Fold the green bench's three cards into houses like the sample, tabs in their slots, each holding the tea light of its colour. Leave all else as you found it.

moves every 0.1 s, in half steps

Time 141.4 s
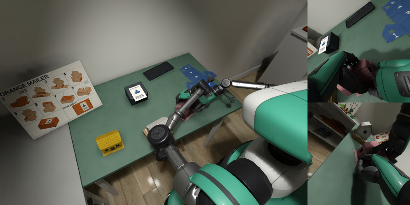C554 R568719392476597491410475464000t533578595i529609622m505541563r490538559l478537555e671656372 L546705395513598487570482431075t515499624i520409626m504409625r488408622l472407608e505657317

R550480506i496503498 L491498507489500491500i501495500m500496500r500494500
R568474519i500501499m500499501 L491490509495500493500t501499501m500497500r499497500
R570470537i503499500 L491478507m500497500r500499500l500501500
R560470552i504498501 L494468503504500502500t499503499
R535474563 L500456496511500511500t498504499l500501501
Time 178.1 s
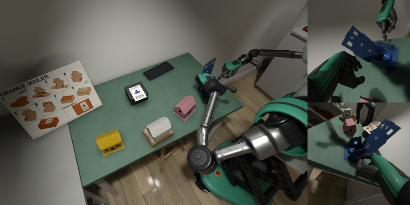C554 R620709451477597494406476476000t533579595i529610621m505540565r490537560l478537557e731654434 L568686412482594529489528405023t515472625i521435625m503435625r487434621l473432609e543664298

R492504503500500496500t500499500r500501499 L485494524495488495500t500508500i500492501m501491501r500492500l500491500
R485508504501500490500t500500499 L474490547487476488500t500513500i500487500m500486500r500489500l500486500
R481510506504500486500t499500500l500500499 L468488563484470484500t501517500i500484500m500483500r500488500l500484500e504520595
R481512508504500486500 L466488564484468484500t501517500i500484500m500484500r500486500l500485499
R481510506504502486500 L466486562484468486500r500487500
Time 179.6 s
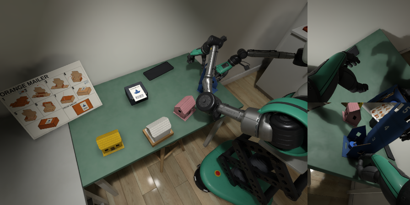C554 R611717453497600499403496476000t532578595i529610621m505540564r490538559l478537554e716658439 L568680456506600492559490420070t515496625i521411626m504411626r487410622l473409608e562659361

R500518498 L542498533498488500500
L526498519
R502506500 L511498507500498500500
L500500500
hold
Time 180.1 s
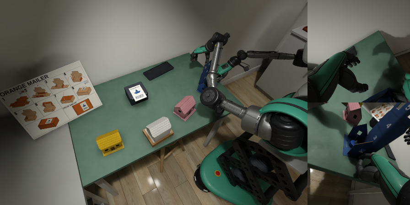C554 R611719452496600498403496476000t532578595i529611621m505540564r490538559l478537554e716659439 L573680459506599492562490423070t515496625i521411626m504411626r487410622l473409608e567657366

Ri499498501
hold
R500504500i499497501
R500506500
R500508500
Ri499497502
hold
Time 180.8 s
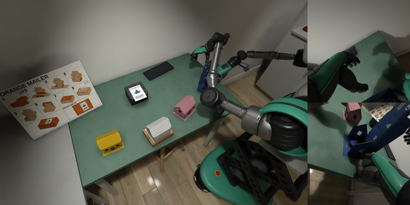C554 R611719452495600498403495476000t532578595i529611621m505540564r490538559l478537554e716659439 L573680459506599492562490422070t515496625i521411626m504411626r487410622l473409608e567657366

Ri499496502
Ri500497501
L505502489498498498500
L520504470497498496500e482500486
Ri499496501 L532510456495498495500e468494478
L534512450493498495500e463488475
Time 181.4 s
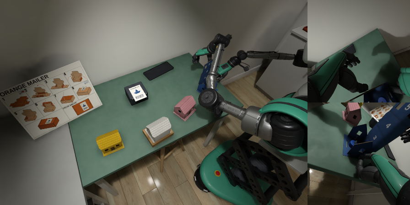C554 R611719453495600498403495476000t532578595i529611621m505540564r490538559l478537554e716659439 L576680454508599490563487423070t515496625i521411626m504411626r487410622l473409608e563657363

L535520448491498493500e468488478
L534524452489500491500e478500479
Ri499495502 L533534458487500490500e492514485
L533544462485500488500t499501499e501524488
L522550472485500488500
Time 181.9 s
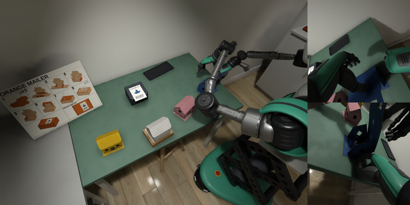C554 R611719452495600498403494476000t532578595i529611621m505540564r490538559l478537554e716659439 L586688442516597481562475426069t515495625i521411626m504411626r487410622l473409608e559659358

L510556487485500488500
L500558498485500488500
Ri499495502 L498552504489500491500
R513498496500500502500 L498542504
R532478486499498510500 L504528497502500502500t500497501
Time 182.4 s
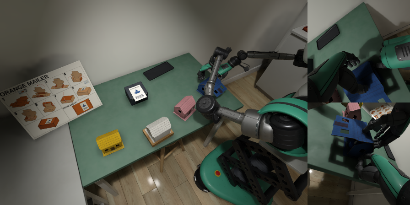C554 R612719452494600498403494476000t532578595i528609622m505540564r490538559l478537554e717659438 L587700440524593471560462429072t515498624i521411626m504411626r487410622l473409608e562663358

R554468472498496518500e577472483 L509518491507500507500t500497501
R568470458495496524500i501502499 L512512487513500510500t500496501
R574480443493494523500i501504499 L510508487511500509500
R568480436494488519500 L505504491507500507500t500496500
R543476431494484513500i500502499 L502500498500500500500t500498500i500499500r500502500l500501500
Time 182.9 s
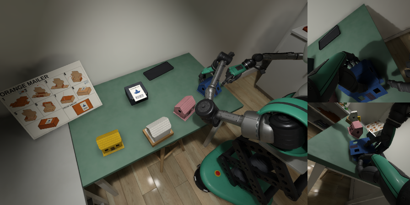C554 R627712441476597493407476472000t532578595i529610622m505540564r490538559l478537554e738651431 L589703438518596477562471427071t515496625i521411626m504410626r487410622l473409608e560666354

R505474428495484509500 L498498502489500491500i500501500m500502500r500505500l500505501
R470476432497488506500 L495494505482500484500r500506500
R448482445498496502500 L495492507480502483500t500498500e507478523
R444496463500506496500 L497494506485502488500t500497500r500499500e502476518
R450514482501518492500 L498496502493500493500r500499500
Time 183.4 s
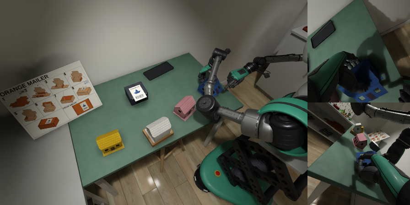C554 R620707426474596490410472467000t532578595i529610621m505540564r490538559l478537554e736653432 L588702439528590466557456431070t515497624i521411626m504412626r487414622l473413609e562663359

R462526495503522492500
R473530509 Lt500498500
R482528516 Li500500499m500500499
R486524518
R488516517e483506506 Lt500501500i500499500m500499500r500497500l500497500
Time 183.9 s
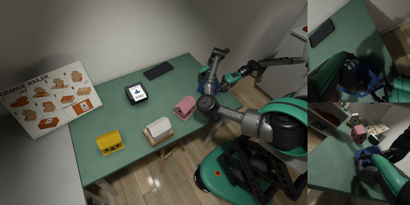C554 R614714428476597494406476475000t532578595i529610621m505540564r490538559l478537554e729658433 L588702439529589465557454432069t515495624i521411625m504411625r487413622l473414609e562662359

R486510516e483502508 Ll500495499
R486504518
R486502518
R488500517i498500501 Li499502500
R488500515
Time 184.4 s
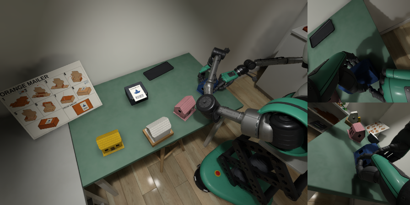C554 R610716432476597494406475474000t532578595i531610621m505540564r490538559l478537554e725659435 L588702439529589465557455432072t515495624i521409625m504409625r487410622l473408608e562662359

R490498513i497500500 Lm500502500
Ri497501499 Li500503500m500503500
Li500503500
Ri496500500m501501501 Lm500504500
Li500504500
R500500502 L504502497503500504500
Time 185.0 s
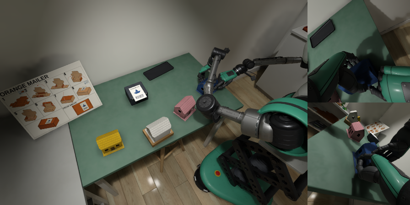C554 R609716433476597494407475474000t532578595i530610621m506540564r490538559l478537554e724659435 L588702439529589465557455432072t515496624i521409625m504409625r487410622l473408608e562662359

R498504504i496500500 L507506493513500512500m500505499r501501500
R498508504 L509510491518500514500
R498510504i495500500 L509512489520500515500i500504501r500501500
R500510502 L509512491518500514500m500505500
R500510502 L509514493515500512500
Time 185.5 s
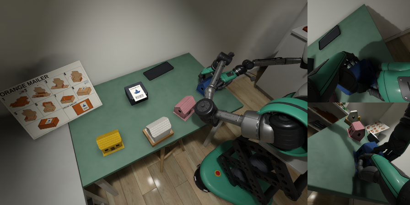C554 R609717433476597494407475474000t532578595i530610621m506541564r490538559l478537554e724660435 L589704438517596479562473426072t515496624i521410625m504409625r488409621l473408608e559665354

R502510502m499500500 L507514493511500509500
R502510500 L507514495509500507500i500505500
R502508500 L505514495507500507500
R500504500 L505514495505500507500t501496501m500505501r500502500
R498500504 L502514496503500504500t501494501
